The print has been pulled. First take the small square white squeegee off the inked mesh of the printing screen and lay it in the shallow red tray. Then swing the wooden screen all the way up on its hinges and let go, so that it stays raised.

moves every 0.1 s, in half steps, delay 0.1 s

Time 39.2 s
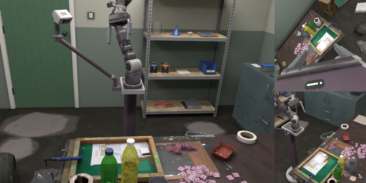C523 R479574598500585447412525540110e469552685

hold
R502504499500504497500
R504512495501510492500
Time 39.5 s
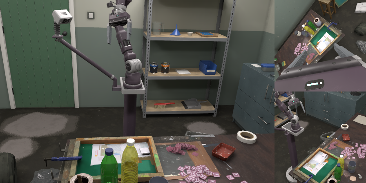C523 R480574598500585447413526541110e469552685

R507526490506520484500
R513542484507530475497
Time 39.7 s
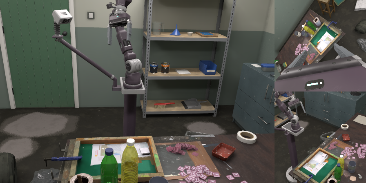C523 R480577597501585448417529547110e470552685

R518560477512544465500
R524574471515556455495
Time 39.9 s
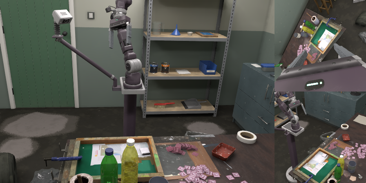C523 R481581596503586450424534555110e472551685

R526584467517564451500
R527588466519568450500
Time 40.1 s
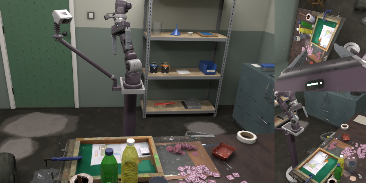C523 R485591591508589455450543575105e477548682

R527590466523572449500
R528592463526574450497
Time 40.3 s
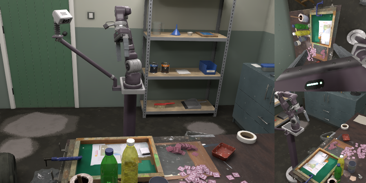C523 R487598589512590458470544585105e480546680

R528592463528574453500
R529590465529572455500
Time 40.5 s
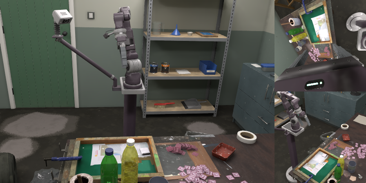C523 R489607585518591463501538593102e484543674

R529590465532574458500
R529590465534574461497
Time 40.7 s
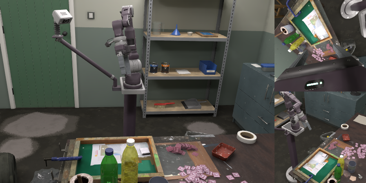C523 R493619581524592468536522591102e492539659

R528590463538574463500
R528590463539574465500
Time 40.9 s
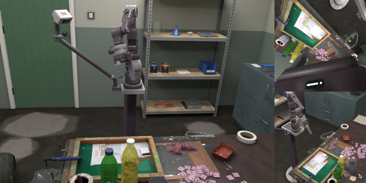C523 R496628577529592474560504580099e499538645

R528590463540574467500
R528590463541572468497
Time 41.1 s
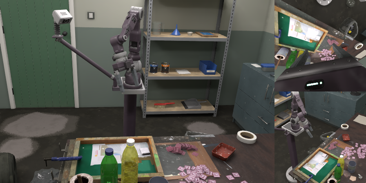C523 R499637573533592478578486560099e505541630

R528590463545572470500
R529588465546572472500
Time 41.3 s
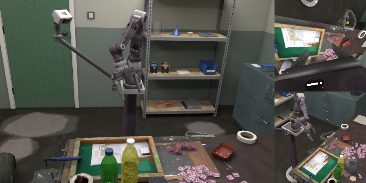C523 R501644571537591482587473542096e507543622

R529588465549572475500
R529588465551570479496
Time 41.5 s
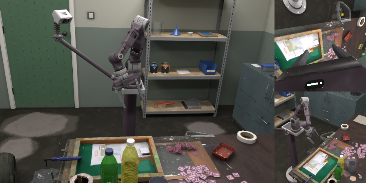C523 R504655566543590489590458506096e510554603

R529588465552570480500
R529588465553570482500
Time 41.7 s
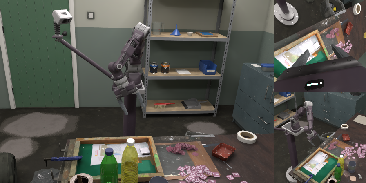C523 R506662563546589493587454483092e510558597

R529588465556570485500
R529588465558568488497
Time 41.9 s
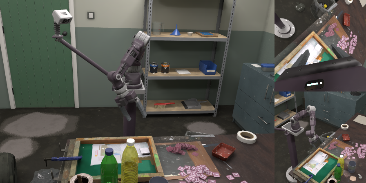C523 R509671560550586498576455454092e510567588

R529586465557566491500
R529584465556564492500
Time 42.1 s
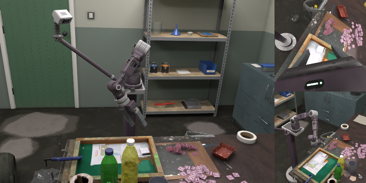C523 R512680556554584504561465429089e511578580

R525574470551556493500e500596458
R521562475544546496500
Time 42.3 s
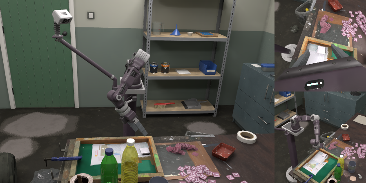C523 R515691552558581509538483409089e510593572

R516544481533534498500
R512528486522522499500
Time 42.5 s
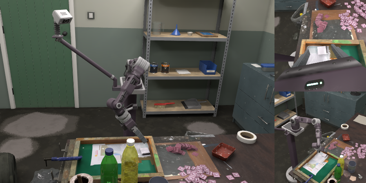C523 R516695551560579512528493404089e510598571

R506514491512512499500
hold
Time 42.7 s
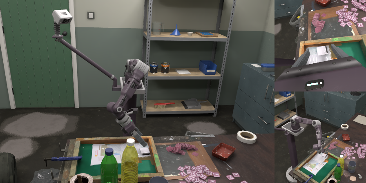C523 R517698549561578514522500402089e510602570

hold
R501502502498500501497
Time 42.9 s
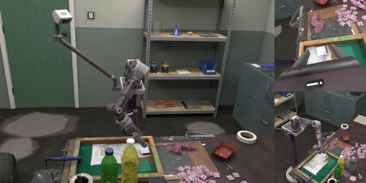C523 R517698549561578514521501402089e509603569

R506510501
R511522502500498500491
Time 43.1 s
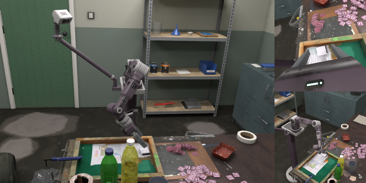C523 R518698549561578513521500402089e509603569

R518542502499494498500
R522558504500494500483
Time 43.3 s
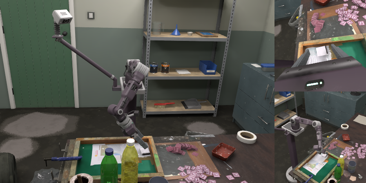C523 R519701549561578514522501402080e510604569

R520560503500496500500
R514550502
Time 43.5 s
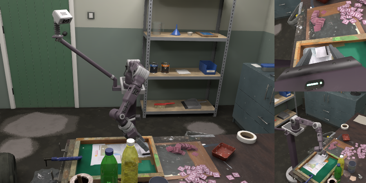C523 R521707550561578515524501403072e510609568

R506534501
R501518502
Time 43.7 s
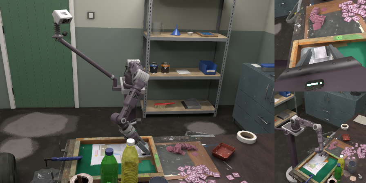C523 R522712550561578516524501403072e511613568

R500508500
R499502498
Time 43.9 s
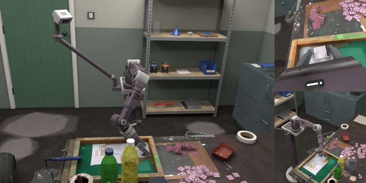C523 R522713550561578515524500403072e510615568

hold
R500500500500500500479
hold
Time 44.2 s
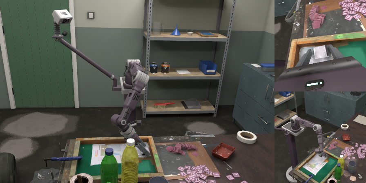C523 R522714550561578515524500403072e510615568

hold
hold
hold
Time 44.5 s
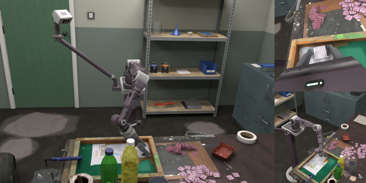C523 R523714550561578515524500403060e510615568

hold
hold
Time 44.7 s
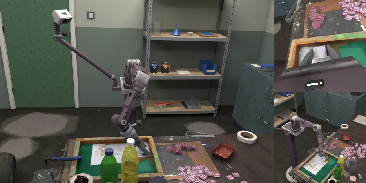C523 R523714550561578515524500403055e510615568

hold
R500494500
R500486500
R500472500
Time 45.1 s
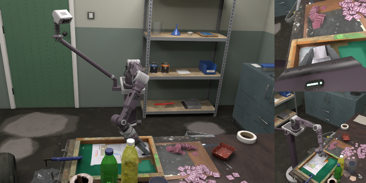C523 R523713550561578515524500403055e511614568

R503458500
R516446501500502500500e524454510
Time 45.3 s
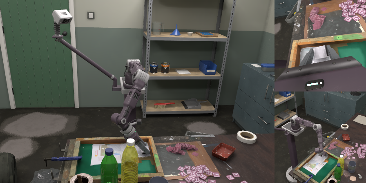C523 R522711550561578515524500403055e511612568

R531442502500506500500
R554448503501510502500
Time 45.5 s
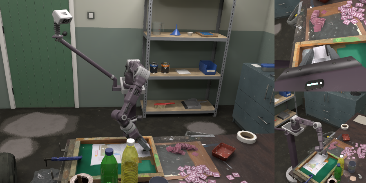C523 R524704550561578514523500403055e515605570

R575458506501514502500
R595468506500518503500
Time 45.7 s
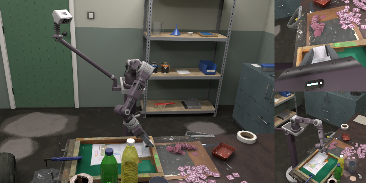C523 R528700550561579512520500402055e517602571

R605476506500522503500e574456538
R608482507501522502500e575466540
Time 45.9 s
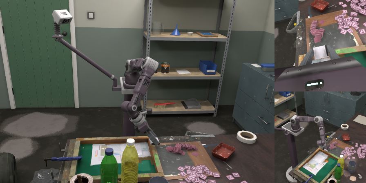C523 R538696551560579509514500401055e523596574

R609484506500522500500e570470543
R609488506500522500500e564472545
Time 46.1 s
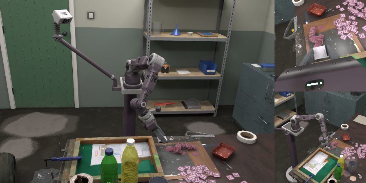C523 R549695552560580504506501400055e531593578

R609490506500524500500e562476546
R611494507500524500500e562482549
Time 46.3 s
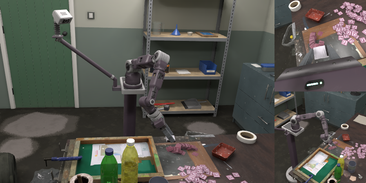C523 R562693552560580498496501400055e541589585

R609496508499522498500e559488549
R608500507499522498500
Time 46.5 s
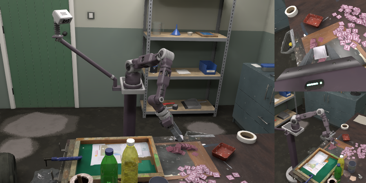C523 R571693553559580494490501401055e545588588

R609502506499524498500
R609504506499524498500
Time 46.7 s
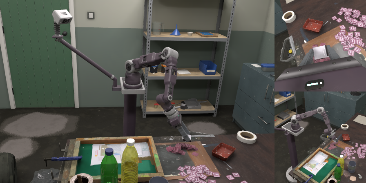C523 R585693554559580489480501402055e553588595

R609508506498524497500
R608512507498522497500e554522548
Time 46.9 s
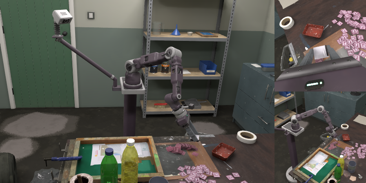C523 R596693554558580484472501404055e558589599

R607514505498522497500e554530548
R597512505498520497500
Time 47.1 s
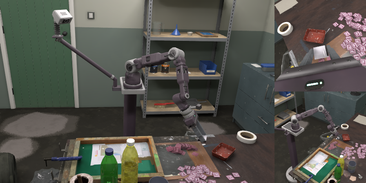C523 R607695555557579479464501407055e564592604

R581512504498516497500
R557510501499512498500
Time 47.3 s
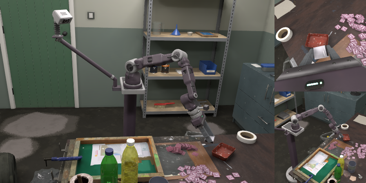C523 R616696556556579474458501409055e568595608

R536506499499508498500
R516502498
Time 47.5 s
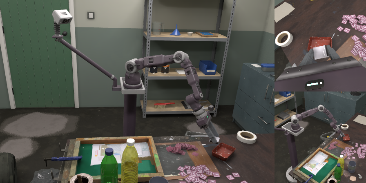C523 R621697556556578473455501411055e569596609

hold
hold
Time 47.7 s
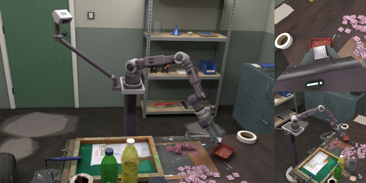C523 R623697556556578472454501411055e570597610

R500500500
hold
R503502498
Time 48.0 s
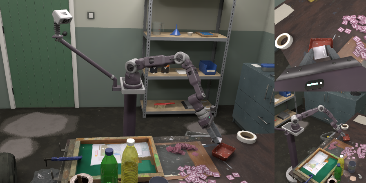C523 R623697556556578471454500411055e570597609

R510506493
R521512488
